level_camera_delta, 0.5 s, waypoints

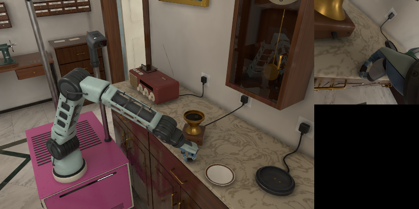R 121 737 815, 3 100 0, 100 -3 8, 11, tips 12 22 104, 13 54 104, 5 38 53, -8 35 48, -18 35 43. Camera 755, -2 49 87, 100 4 0

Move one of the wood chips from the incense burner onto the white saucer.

R501495500500500500489t501505499i501495499m500499503r500500501l501499502
